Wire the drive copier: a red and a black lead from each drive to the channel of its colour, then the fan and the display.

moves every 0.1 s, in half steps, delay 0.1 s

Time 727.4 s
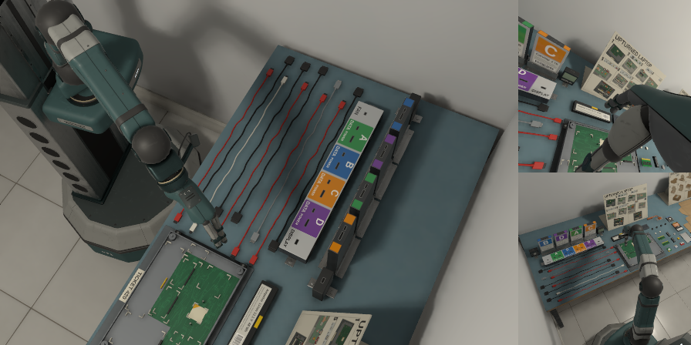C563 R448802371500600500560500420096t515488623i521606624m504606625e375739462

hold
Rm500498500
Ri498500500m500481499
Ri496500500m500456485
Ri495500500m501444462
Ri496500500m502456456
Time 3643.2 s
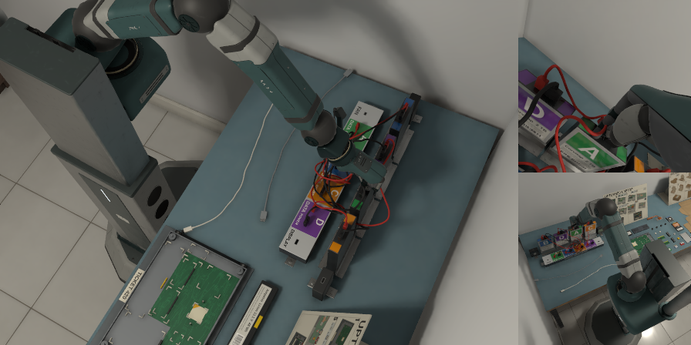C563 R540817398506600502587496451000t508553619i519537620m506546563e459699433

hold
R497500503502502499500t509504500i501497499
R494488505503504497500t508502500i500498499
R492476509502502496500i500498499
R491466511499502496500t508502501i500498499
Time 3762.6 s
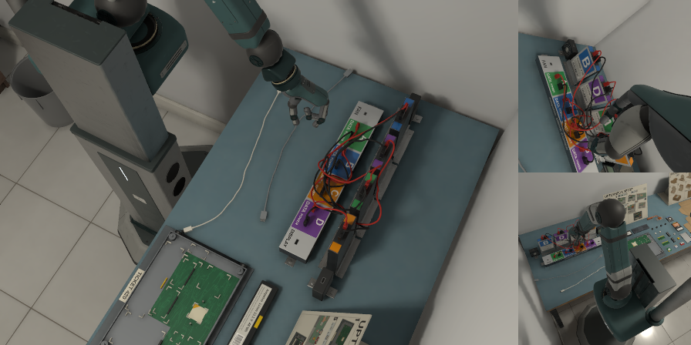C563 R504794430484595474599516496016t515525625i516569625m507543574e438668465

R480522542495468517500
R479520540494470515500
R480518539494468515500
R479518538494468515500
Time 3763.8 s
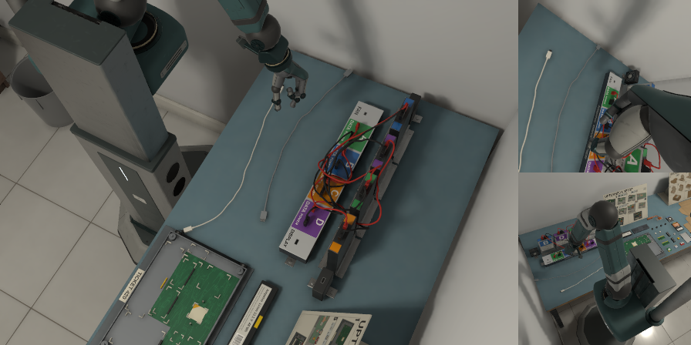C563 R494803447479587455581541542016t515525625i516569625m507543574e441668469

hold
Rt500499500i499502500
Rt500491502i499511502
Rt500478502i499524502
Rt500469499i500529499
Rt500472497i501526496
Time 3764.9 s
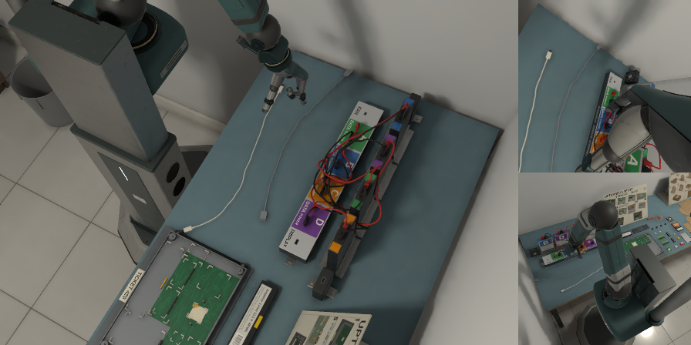C563 R494803447479587455581541542069t515488623i515601625m507543574e441668469

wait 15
B496500498
B483500494
B467500488
B456501483
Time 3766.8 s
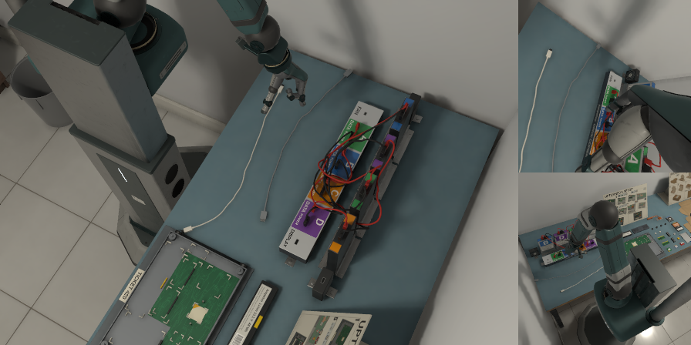C563 R492803443479587455581542541069t515488623i515601625m507543574e438668462

B454501481
B460501485
B475500492
hold
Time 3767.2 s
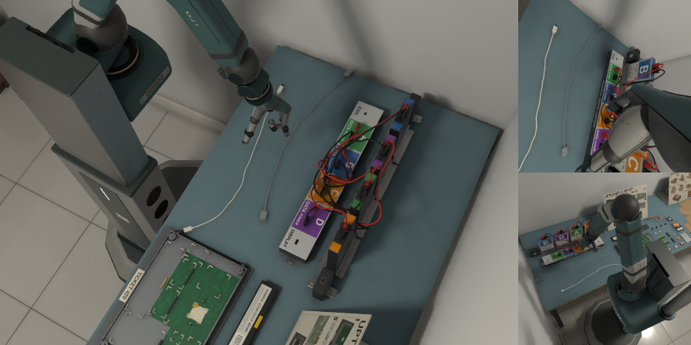C563 R480803421477587457583541537069t515488623i515601625m507543574e429668447

hold
hold
hold
hold
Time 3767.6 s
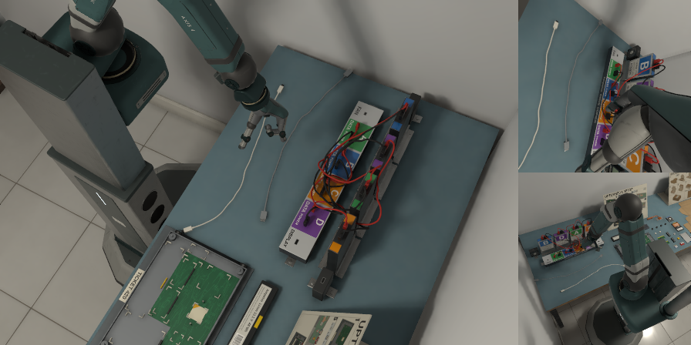C563 R480803422476587456583541537069t515488623i515601625m507543574e429668447

hold
hold
hold
R516526521505512493500t500508501i500497500
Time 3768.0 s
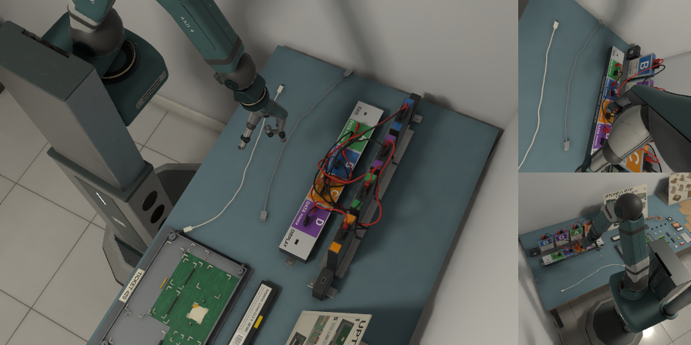C563 R480803421477587456583541537069t515488623i515601625m507543574e429668447

R533552545511526485500t500516501i500489500
R540562559512530481500t500516499
R535562563514530479500t500513494
R529558565517530480500t500512487i500493489
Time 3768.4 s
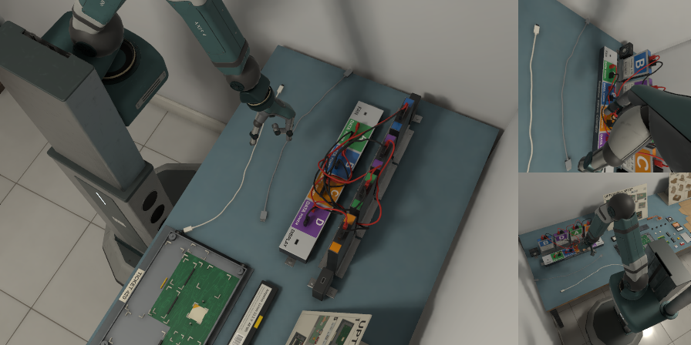C563 R487814430479592467592530525048t515503623i515590626m507543574e441675447

R527556568519530480500t501511484i501488482
R522556569521528481500t501510488
R518554570522526483500t501512493i501491490
R512548570522526483500i501490498
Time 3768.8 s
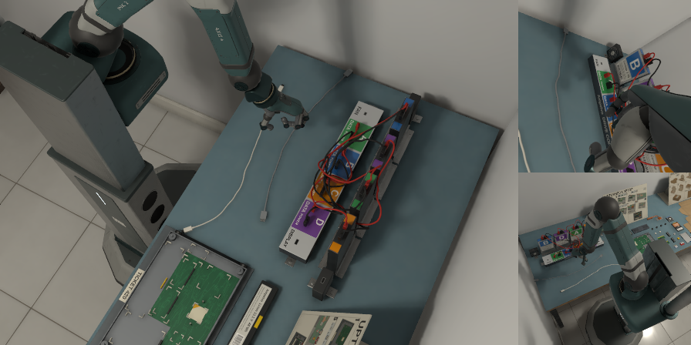C563 R492826444487598484599515507028t516517608i516578609m507543574e454685451

R508546568524526481500t501511499i501488500
R504544567525524483500t500500499i500499499
R501542567526522484500t500504499i500497498m500500498
R495538566528522486500t500502500i500497500m499500500
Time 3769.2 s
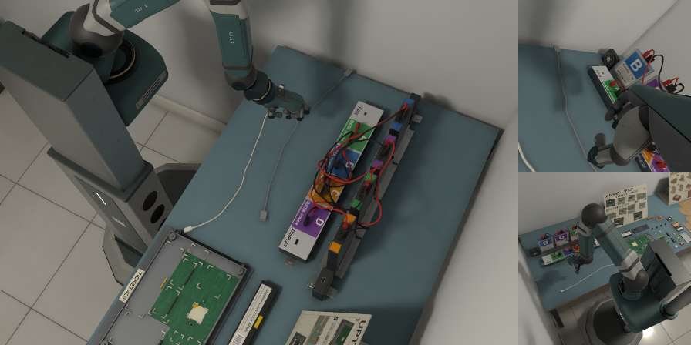C563 R494836459497600503599503490015t517526606i517569607m507543574e463696458

R491536565529522487500t500498500i501494500m500500499
R486534562532522487500t501503498i502489497m500500497
R483530559532520487500t501500500i500499500m500500501
R479526557532520490500t501506499i501497499m500500499
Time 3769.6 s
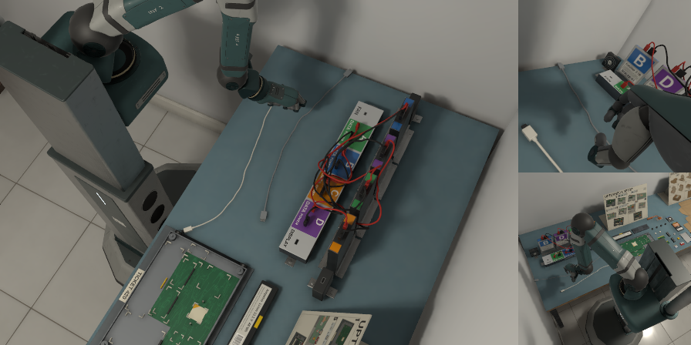C563 R492843473509597524597497474010t517527605i518561606m506543572e470708466

R476524554532518490500t500501501i499504502m500500503
R474522551533518492500
R472518547531516493500t500499501
R480510529520510495500
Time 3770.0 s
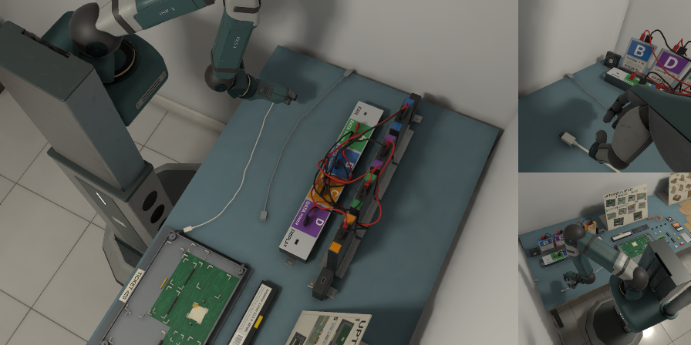C563 R488848484520588544592499461009t517530606i518564607m506543574e474720475

hold
hold
R501500501500500500500
R501504504501500499500
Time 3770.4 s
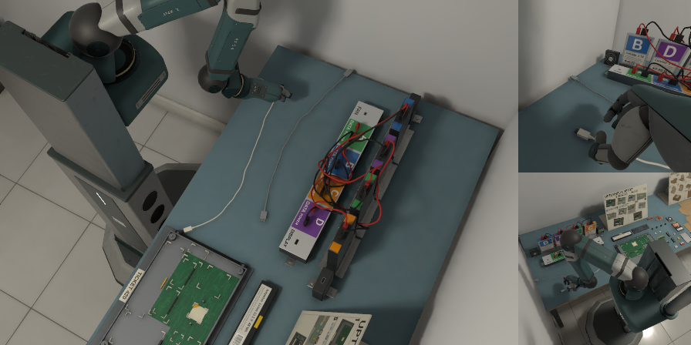C563 R486848487522585548591500458009t518529606i518564607m506543575e474722476

R508526517506500497500
R514546530510500496500
R514550533510500496500
R510538526507500496500
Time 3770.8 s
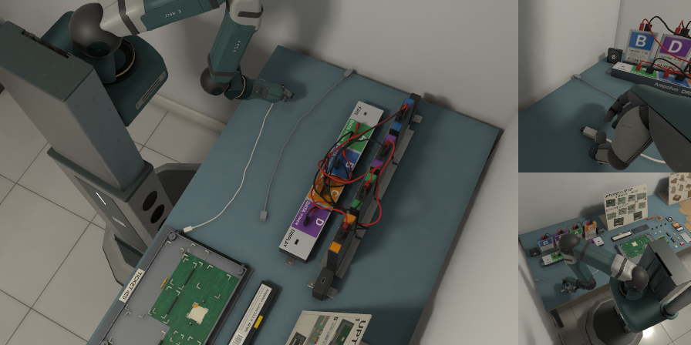C563 R488855492524582553591500458009t518529606i518564607m506543575e475731480

R505520512
R501506504501500499500
Rt499505501i500496501
hold
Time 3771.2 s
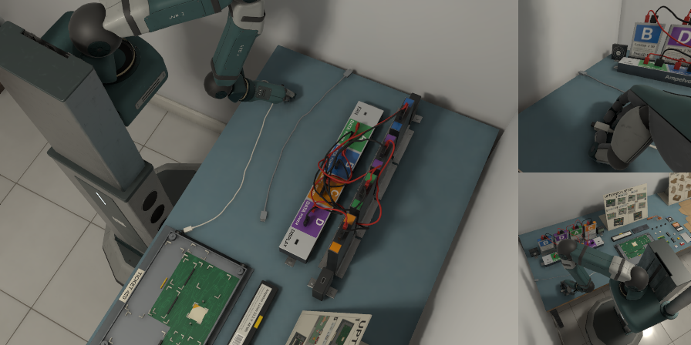C563 R489858494525580555591500458009t518530606i518564607m506543575e476734482

R500504500
Ri500495500
Rt499502500
Ri500495500
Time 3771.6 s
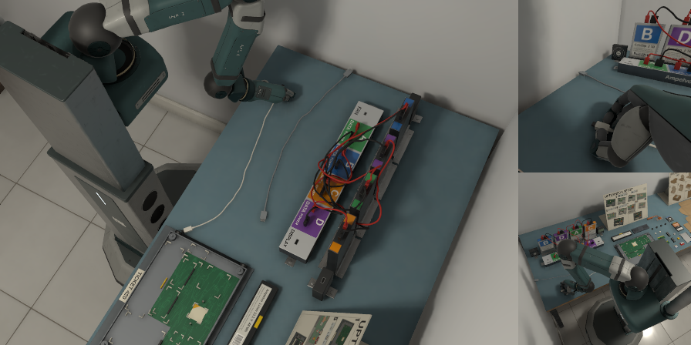C563 R489858494525580555591500458002t518534607i518559608m506543575e476734482

Rt499500499i500499499m500500499
Rt500504497i501495497m500500497
Rt500509495i502492495
Rt500510495i502491496m500500497
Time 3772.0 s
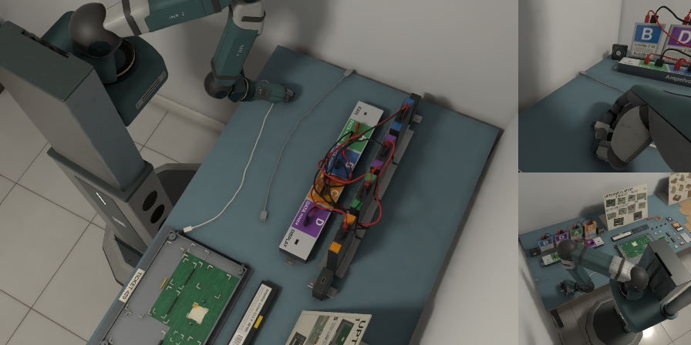C563 R489858494525580555591500458001t519534606i519558607m507543573e476735482

Rt500510495i502490495m500500497
Rt500510495m500500497
Rm500500497
Rm500500497
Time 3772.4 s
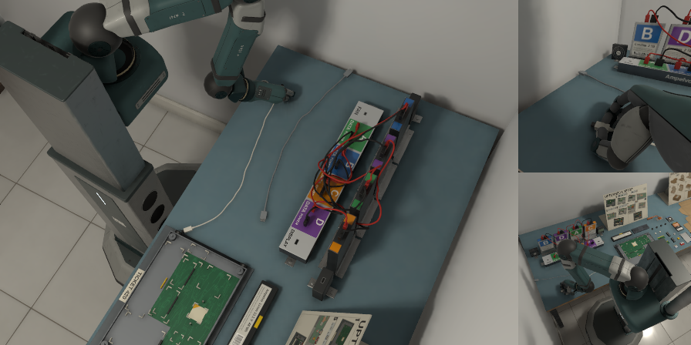C563 R489858494525580555591500458001t519535606i520558607m507543568e476735482

hold
Rm500500497
hold
Rm500500497
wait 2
R500486500m500501499
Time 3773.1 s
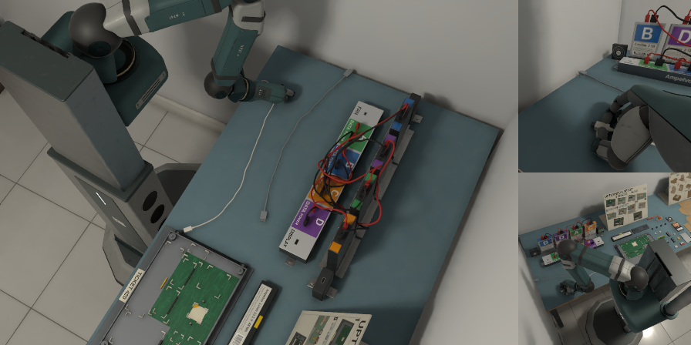C563 R489858494525580555591500458001t519535606i520558607m507543564e476735482

R503470500
R520456501t501508496i501491496
R541450503t500505498i500494498m500501499
R562444506499502501500t500504499i499495498
